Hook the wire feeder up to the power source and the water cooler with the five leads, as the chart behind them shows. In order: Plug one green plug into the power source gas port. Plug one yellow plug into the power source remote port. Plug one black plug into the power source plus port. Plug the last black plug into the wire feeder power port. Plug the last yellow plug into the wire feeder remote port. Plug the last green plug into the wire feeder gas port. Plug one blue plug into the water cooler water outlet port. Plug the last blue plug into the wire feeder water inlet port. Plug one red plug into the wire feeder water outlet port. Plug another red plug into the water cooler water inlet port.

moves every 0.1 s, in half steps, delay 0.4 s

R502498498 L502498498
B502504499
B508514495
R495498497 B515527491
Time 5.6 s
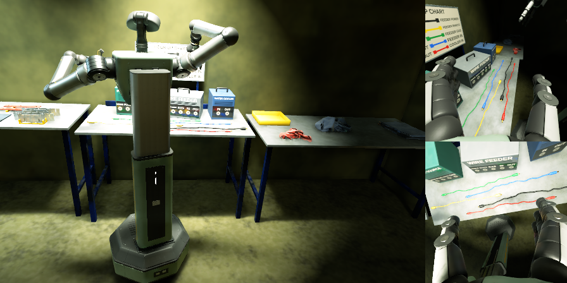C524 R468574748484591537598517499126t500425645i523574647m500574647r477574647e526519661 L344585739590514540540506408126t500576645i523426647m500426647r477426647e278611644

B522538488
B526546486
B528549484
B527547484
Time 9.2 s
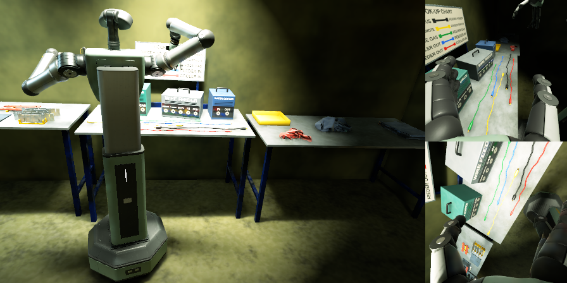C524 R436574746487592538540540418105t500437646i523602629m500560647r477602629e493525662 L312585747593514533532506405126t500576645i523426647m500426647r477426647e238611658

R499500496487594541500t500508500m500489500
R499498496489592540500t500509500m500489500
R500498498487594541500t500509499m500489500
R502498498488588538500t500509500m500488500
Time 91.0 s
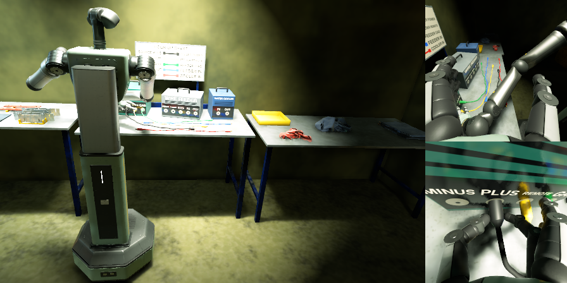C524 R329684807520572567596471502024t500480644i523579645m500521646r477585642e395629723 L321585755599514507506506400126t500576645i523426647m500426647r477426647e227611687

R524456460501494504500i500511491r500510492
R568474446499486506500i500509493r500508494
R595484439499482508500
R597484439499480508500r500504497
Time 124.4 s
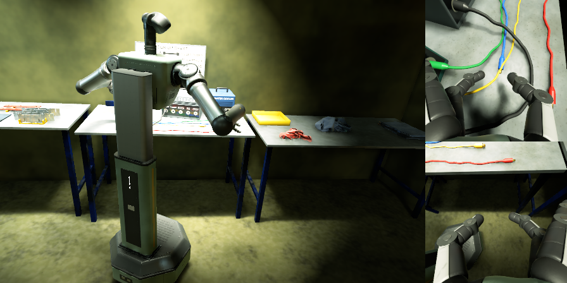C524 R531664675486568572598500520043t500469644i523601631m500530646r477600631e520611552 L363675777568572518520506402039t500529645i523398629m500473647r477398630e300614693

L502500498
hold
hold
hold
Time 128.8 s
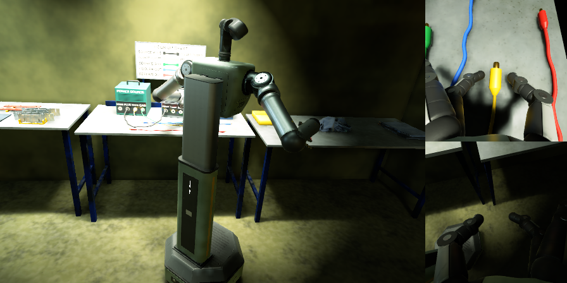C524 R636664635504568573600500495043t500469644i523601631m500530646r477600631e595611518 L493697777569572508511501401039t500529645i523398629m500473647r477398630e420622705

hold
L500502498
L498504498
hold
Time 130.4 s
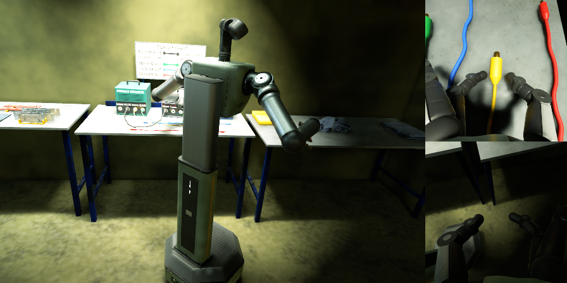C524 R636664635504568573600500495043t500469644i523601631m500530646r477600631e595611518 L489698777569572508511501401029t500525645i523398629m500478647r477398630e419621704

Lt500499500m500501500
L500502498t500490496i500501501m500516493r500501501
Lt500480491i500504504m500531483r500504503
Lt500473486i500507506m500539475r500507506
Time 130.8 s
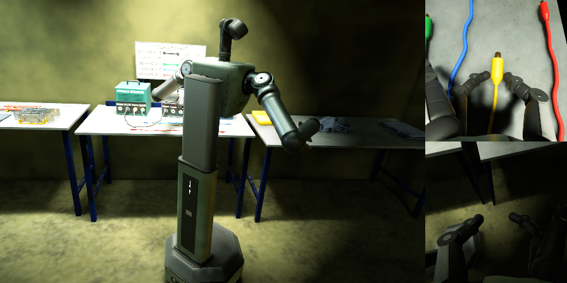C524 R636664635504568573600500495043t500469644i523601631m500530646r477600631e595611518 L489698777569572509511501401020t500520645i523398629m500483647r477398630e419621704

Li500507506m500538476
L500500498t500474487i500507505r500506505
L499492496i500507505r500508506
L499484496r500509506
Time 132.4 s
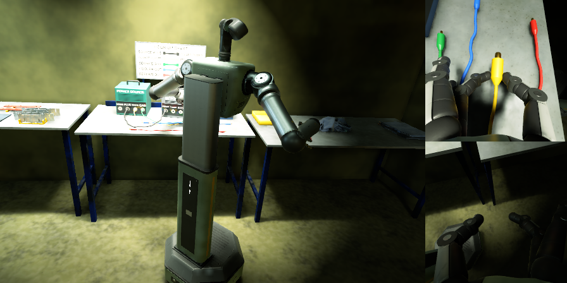C524 R636664635504568573600500495043t500469644i523601631m500530646r477600631e595611518 L489686777569572509511501401016t500519644i523419644m500485646r477421645e415618703

L449450509505466505500
L447456513507466505500
L447466513507466505500t500486495i500501500m500521491
L447476513505466505500t500488495m500519492
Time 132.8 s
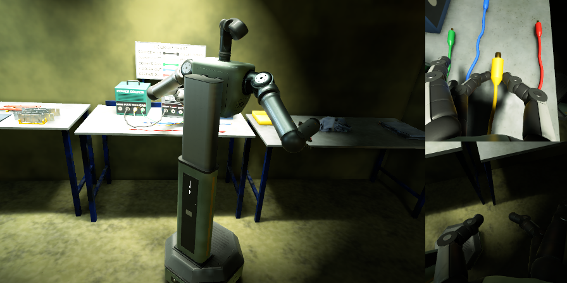C524 R636664635504568573600500495043t500469644i523601631m500530646r477600631e595611518 L483680778565573520525504403016t500519644i523419644m500485646r477423645e410618694

L445484513505466505500t500486495m500521491
L445490513507466505500
L443496514507466505500t500488495m500519492
L441500514505466507500
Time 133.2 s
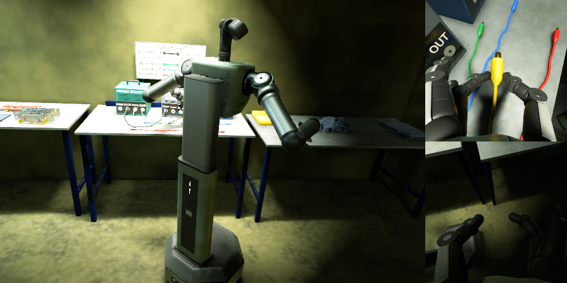C524 R636664635504568573600500495043t500469644i523601631m500530646r477600631e595611518 L471672781555574539549509413016t500519644i523423645m500485646r477423645e407619683

L442500516505466507500
L442500516505466505500
L444502515507468505500
L444506515507466507500e506512477
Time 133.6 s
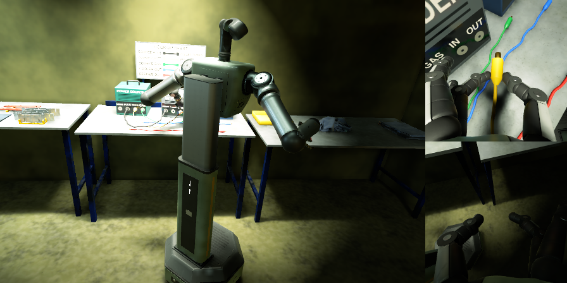C524 R636664635504568573600500495043t500469644i523601631m500530646r477600631e595611518 L458670785540574554569514429016t500519644i523423645m500485646r477423645e407622675

L442508516505466507500t500486495m500521491
L442510516505466505500t500484493m500525488
L442514516507466505500t500485494m500523489
L446520517507466505500t500484493m500525488
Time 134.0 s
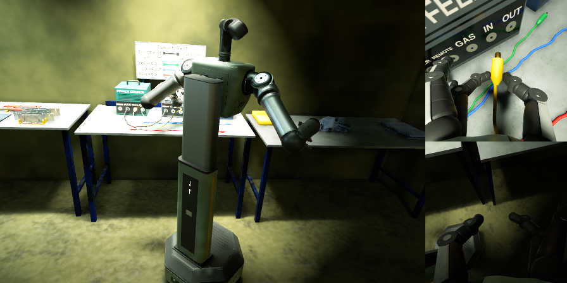C524 R636664635504568573600500495043t500469644i523601631m500530646r477600631e595611518 L445671789522573565584520449016t500519644i523423645m500485646r477423645e409625670

L455526520505468507500t500481492m500528486
L472540527505472505500t500478490m500532482e516516513
L488550535505478503500t500476489m500535480e516514526
L498540537503486504500t500474487m500538476
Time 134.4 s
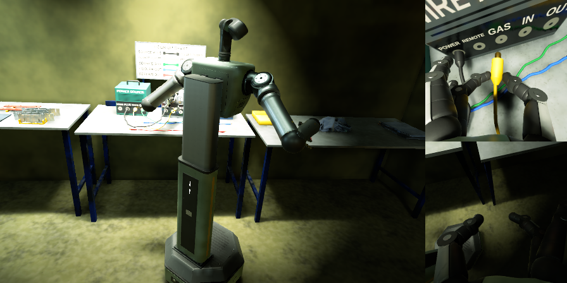C524 R636664635504568573600500495043t500469644i523601631m500530646r477600631e595611518 L434673793504571571592524470016t500518644i523423645m500485646r477423645e411628668

L504524534
L503510520500498502500
Lt500477489m500536479
Lt500482492i500502501m500528486r500502501
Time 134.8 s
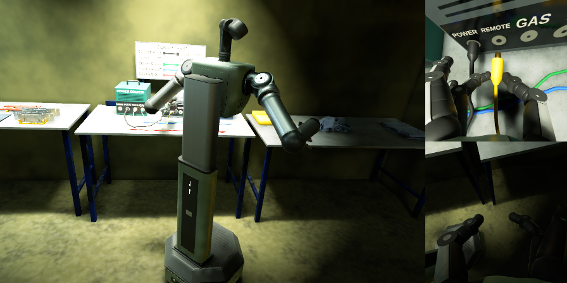C524 R636664634504568573600500495043t500469644i523601631m500530646r477600631e595611518 L426681799487568572596528491015t500518644i523423645m500485646r477423645e415632670

L500496498502500500500t500488496i500503501m500519492r500503501
Lt500489496i500502501r500502501
Li500499500r500499500
hold
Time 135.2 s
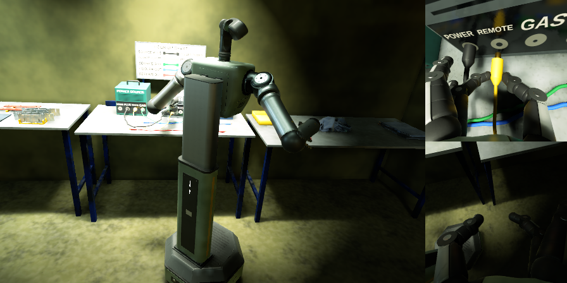C524 R636664635504568573600500495043t500469644i523601631m500530646r477600631e595611518 L427685803484568571595529494015t500518644i523423645m500485646r477423645e417633675

hold
L502502514498498500500
L504504526
L503500520
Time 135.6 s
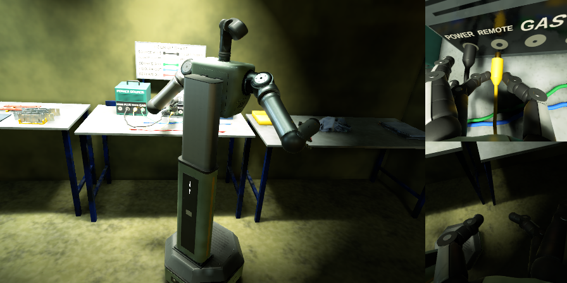C524 R636664635504568573600500495043t500469644i523601631m500530646r477600631e595611518 L427685803484568572595529494016t500518644i523423646m500485646r477423646e417633675

hold
L500498498
hold
hold
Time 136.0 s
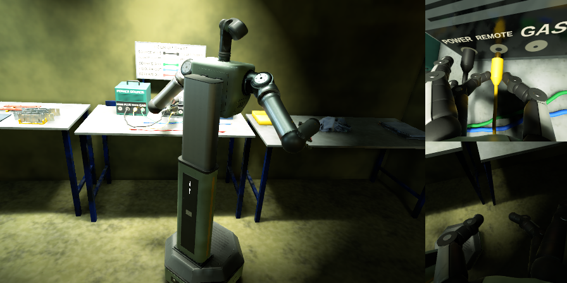C524 R636664635504568573600500495043t500469644i523601631m500530646r477600631e595611518 L427686807483568571595529494016t500518644i523423646m500485646r477423645e419634679

L500498500498498500500
L501498504
L501498508498500500500
L502498510
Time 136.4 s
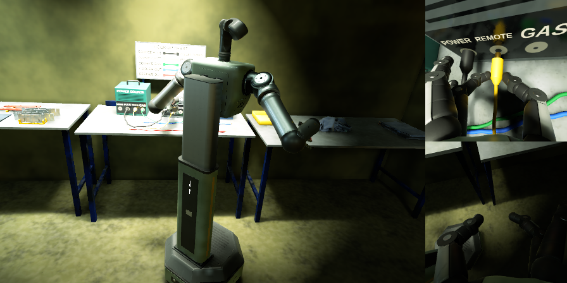C524 R636664635504568573600500495043t500469644i523601631m500530646r477600631e595611518 L427686807483568571595529494016t500518644i523423646m500485646r477423645e419634679

L499496506
hold
hold
hold
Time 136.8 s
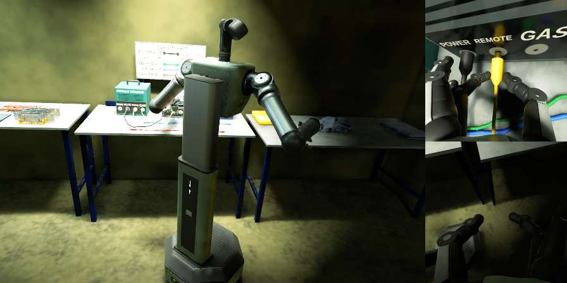C524 R636664635504568573600500495043t500469644i523601631m500530646r477600631e595611518 L428686809483569570595529495016t500518644i523423646m500485646r477423645e419634681

L502498510
L501498520
L500498526t500486495m500521491e505494528
L502498526t500484493m500525488e505492528
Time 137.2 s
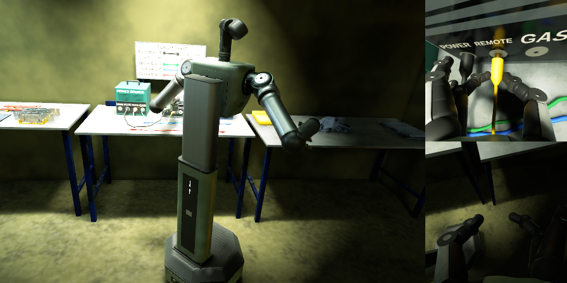C524 R636664635504568573600500495043t500469644i523601631m500530646r477600631e595611518 L428685809483569570595529495016t500519644i523423646m500485646r477423645e419634681

L501498520t500481492m500528486e503496520
Lt500478490m500532483
Lt500476489m500535480
Lt500474487m500538477
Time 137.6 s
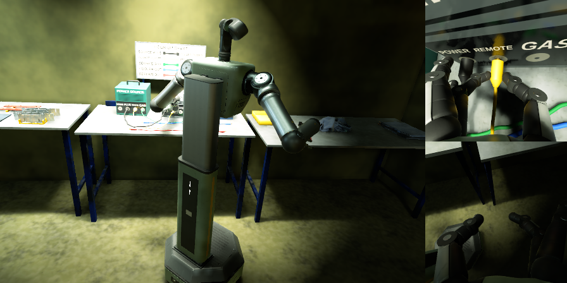C524 R636664634504568573600500495043t500469644i523601631m500530646r477600631e595611518 L428686813482570570595529495016t500518644i523423646m500485646r477423645e420633686

L500498502m500537477
hold
hold
L500498500t500480491m500529485
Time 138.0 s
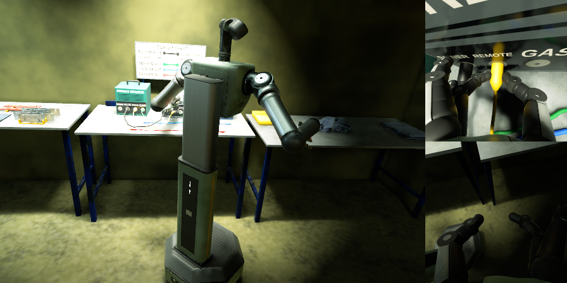C524 R636664635504568573600500495043t500469644i523601631m500530646r477600631e595611518 L428685814482569570595529495014t500518644i523423646m500486646r477422645e421633687

L498500500t500493497m500511496
L498500498t500500499m500501500
Lt500501500m500501500
L500500488498500500500m500500499
L500500478496500501500
L499500470t500502500m500499499
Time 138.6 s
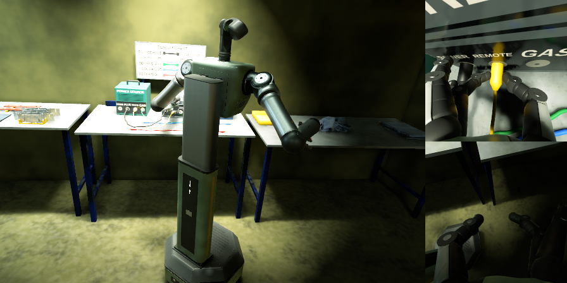C524 R636664635504568573600500495043t500469644i523601631m500530646r477600631e595611518 L428685814482569570595529495017t500519644i523423646m500485646r477422645e421633686

L499496472496502501500t500504500m500498499
L501496482
L501498494t500502500i500488493m500496500r500488493
Li500483490m500496501r500482489
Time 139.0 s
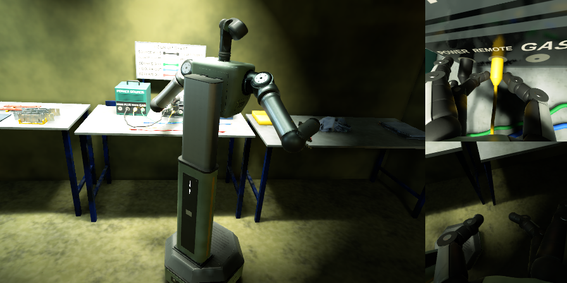C524 R636664635504568573600500495043t500469644i523601631m500530646r477600631e595611518 L428686811482570569595530495020t500520644i523423646m500483646r477422645e420633685

Li500483490r500480488
Li500488492r500486490
Li500491493r500492494
Li500493494r500495496
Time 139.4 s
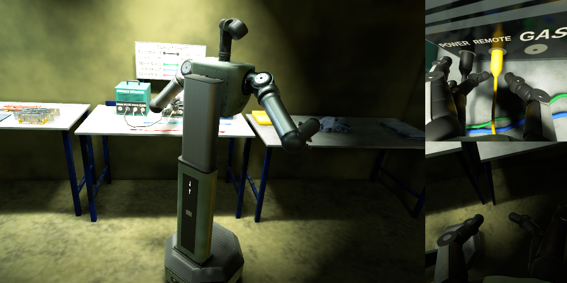C524 R636664635504568573600500495043t500469644i523601631m500530646r477600631e595611518 L428685808482571568595530494027t500524645i523414641m500480646r477414641e420634682

L500498500i500495496
hold
hold
hold
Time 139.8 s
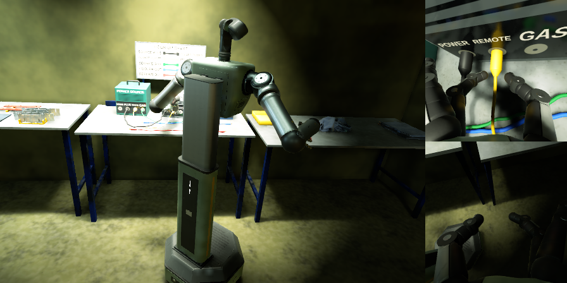C524 R636664635504568573600500495043t500469644i523601631m500530646r477600631e595611518 L428686808482571568595530494028t500524645i523402632m500478646r477400631e420634682

Lt500497500m500503500
Lt500496500m500505500
L500498500
Lt500496500m500505500
Lt500496500m500505500
L500498498t500496500m500505500
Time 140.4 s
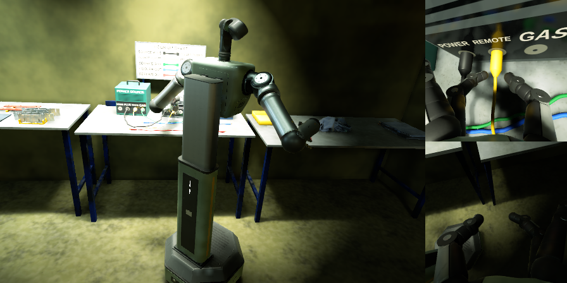C524 R636664635504568573600500495043t500469644i523601631m500530646r477600631e595611518 L428685808482571568595530494026t500523644i523398629m500479647r477397629e420634682

Lt500496500m500505500
Lt500496501m500500499
Lt500496501m500499500
Lt500496501
